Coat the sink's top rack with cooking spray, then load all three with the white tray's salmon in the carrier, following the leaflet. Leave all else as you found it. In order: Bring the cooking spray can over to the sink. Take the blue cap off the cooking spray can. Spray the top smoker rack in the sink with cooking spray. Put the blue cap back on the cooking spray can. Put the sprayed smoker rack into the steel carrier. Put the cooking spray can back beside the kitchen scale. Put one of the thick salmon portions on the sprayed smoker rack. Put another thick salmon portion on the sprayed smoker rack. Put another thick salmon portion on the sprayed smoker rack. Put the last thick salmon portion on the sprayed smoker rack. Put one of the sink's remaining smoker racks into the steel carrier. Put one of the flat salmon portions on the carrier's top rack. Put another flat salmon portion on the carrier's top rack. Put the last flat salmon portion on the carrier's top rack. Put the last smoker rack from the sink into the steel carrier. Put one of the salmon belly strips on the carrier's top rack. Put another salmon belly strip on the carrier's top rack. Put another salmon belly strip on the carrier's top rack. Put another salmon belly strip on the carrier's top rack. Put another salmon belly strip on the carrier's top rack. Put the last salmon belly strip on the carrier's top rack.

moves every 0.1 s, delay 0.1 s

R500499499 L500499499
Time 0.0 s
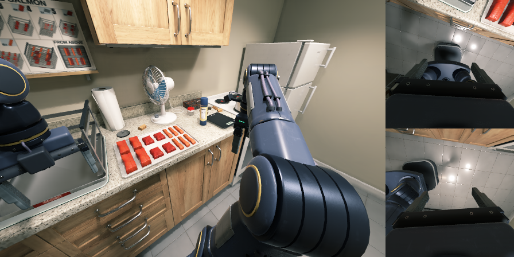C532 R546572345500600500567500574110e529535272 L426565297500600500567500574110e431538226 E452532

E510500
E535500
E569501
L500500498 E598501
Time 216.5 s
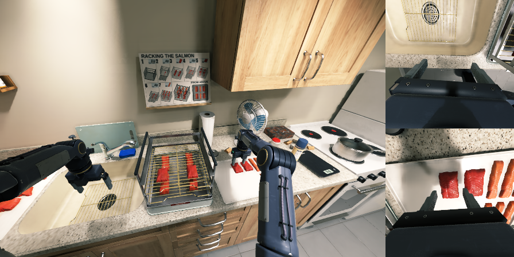C532 R576662402500600500598500520064e570578328 L392632336500600500599500514110e410545265 E492532

hold
R499508501500498500500
R499517502500496500500
R499519501
R500516500
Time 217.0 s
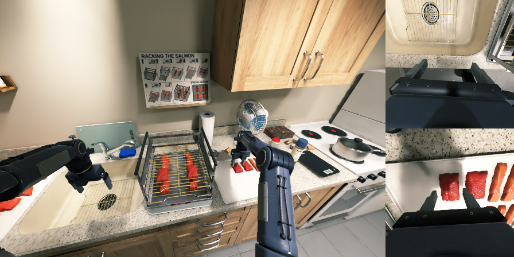C532 R576666402500600499597500523064e570580329 L392632336500600500599500514110e410545265 E492532

R500514498
R500511499
R500506499
hold
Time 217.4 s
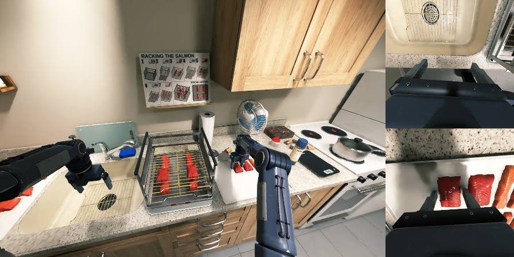C532 R576672403500600500597500523064e570583330 L392632336500600500599500514110e410545265 E492532

hold
R500501499500500500496
hold
hold
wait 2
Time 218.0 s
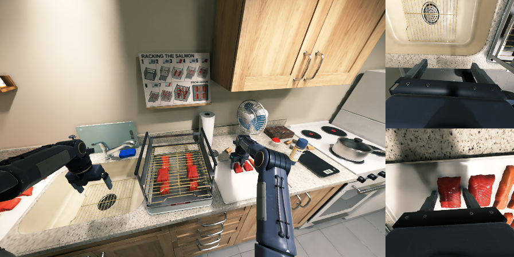C532 R576673403500600500597500523061e570584331 L392632336500600500599500514110e410545265 E492532

R500501499500500500496
hold
hold
R500501499500500500496
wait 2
R501493499
R500483498
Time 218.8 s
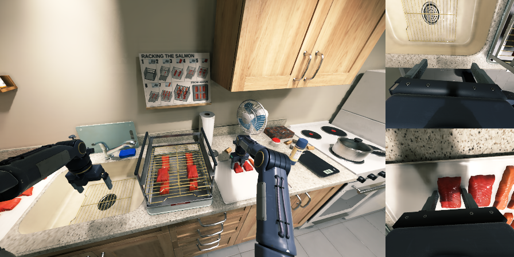C532 R576673403500600500597500523058e570584331 L392632336500600500599500514110e410545265 E492532

R498470497
R494461495
R488456490
R481453485
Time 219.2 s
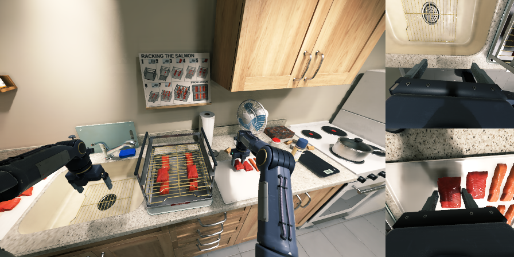C532 R575662402500600500597500523058e569577327 L392632336500600500599500514110e410545265 E492532

R478453483e495471481
R477452482e495473480
R478454482
R478454483
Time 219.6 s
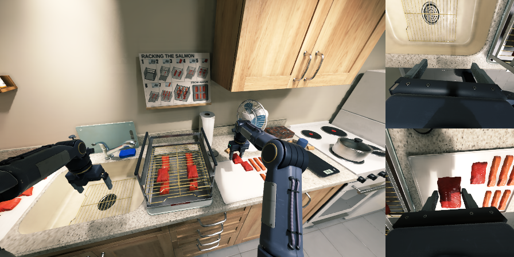C532 R566641395500600500597500523058e567564319 L392632336500600500599500514110e410545265 E492532

R477454483
R477454483500500500500
R477453482
R475454483
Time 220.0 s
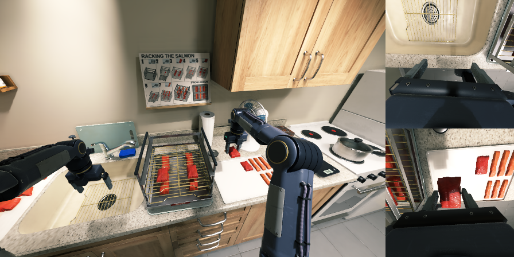C532 R556621388500600500597500523058e564554310 L392632336500600500599500514110e411545265 E492532

R470458485501501500500
R464463489503501501500
R457470493505502501500
R452477497507503501500
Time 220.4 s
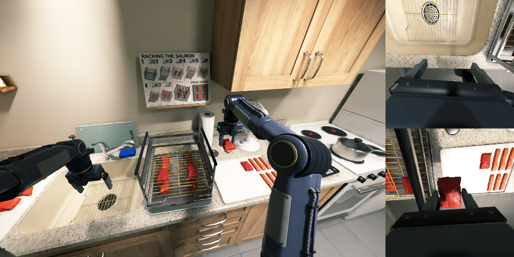C532 R543603382500600503597499522058e560549304 L392632336500600500599500514110e411545265 E492532

R449486501509503502500
R448493504509503502500
R446500506509503502500
R447506508509502502500
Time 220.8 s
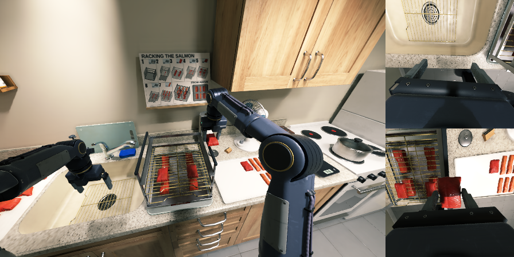C532 R520596383499599514598499518058e552547302 L392632336500600500599500514110e411545265 E492532

R449512509508501502500
R451517510507501502500
R453522512507501502500
R455525513507500501500
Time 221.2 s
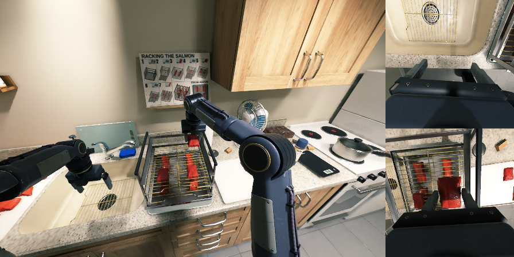C532 R498601387497597526599499515058e541549305 L392632336500600500599500514110e411545265 E492532

R457526512506500501500
R458527512506500501500
R458527513506499501500
R456527513506499501500
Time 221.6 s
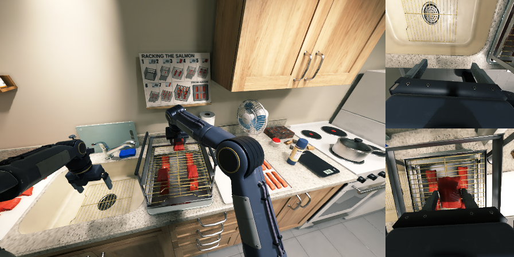C532 R478613393496594534599499514058e528555310 L392632336500600500599500514110e411545265 E492532

R458527512506500501500
R462527511506500501500
R476527507
R491526503502500501500
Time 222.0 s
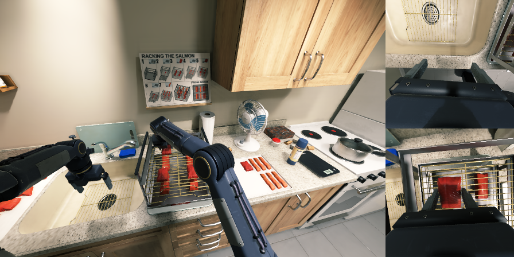C532 R459626398495591542599499515058e514566314 L392632336500600500599500514110e411545265 E492532

R499522500
R502517499
R502511499
R501508499
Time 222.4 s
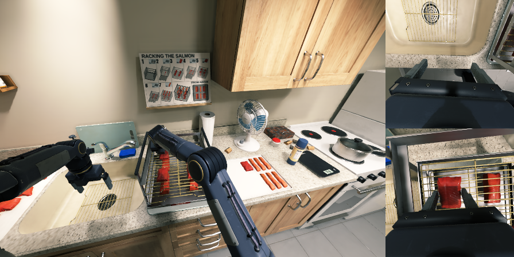C532 R456636399494590544599499515058e511570316 L392632336500600500599500514110e411545265 E492532

R501508499
R501509499
R502504499
hold
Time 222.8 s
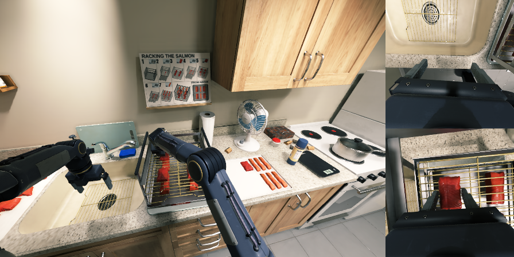C532 R456639399494590544599500515058e511571316 L392632336500600500599500514110e411545265 E492532

hold
R502501499500500499516
hold
hold
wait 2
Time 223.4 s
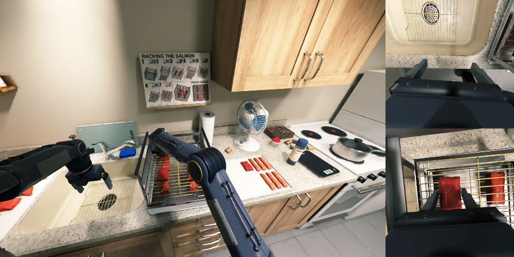C532 R456640399494590544599500514064e511570316 L392632336500600500599500514110e411545265 E492532

hold
R501490497
R502475496
R509465494499500501500
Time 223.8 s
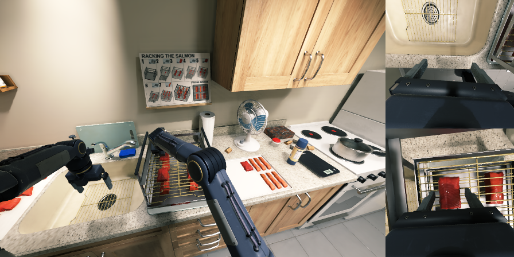C532 R456637399495590544599499514074e511570316 L392632336500600500599500514110e411545265 E492532

R522461493498499500500
R537462493498499499500
R547464493497500500500
R552466492496500500500
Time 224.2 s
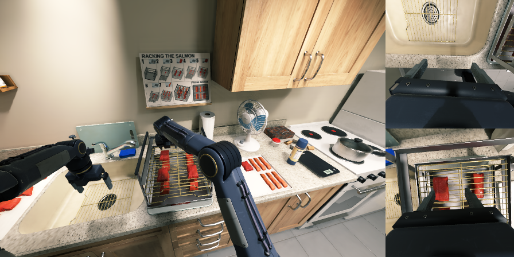C532 R467621396494591542599499516074e519561312 L392632336500600500599500514110e411545265 E492532

R554465492496499499500
R554465492496499499500
R554465492496500499500
R555468493496500499500
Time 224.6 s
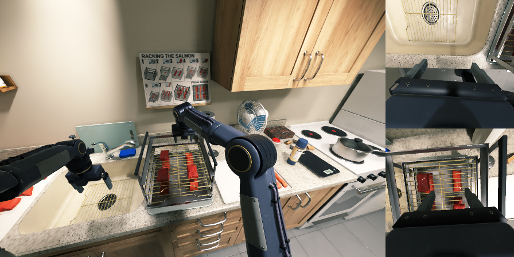C532 R490606393494593536599500516074e535551307 L392632336500600500599500514110e411545265 E492532

R557473493495499499500
R560481493494499499489
R562491494494499498500
R564502495493499498500
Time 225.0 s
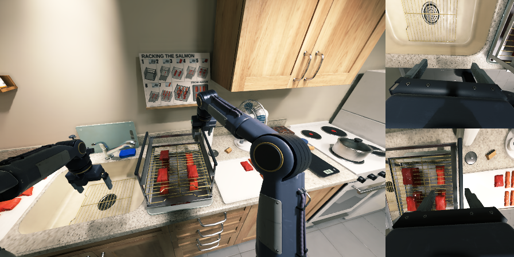C532 R515596391495596529598499518074e548547303 L392632336500600500599500514110e411545265 E492532

R563511497493499499500
R559520500493499499500
R558527503494499498500
R552533507494499498500
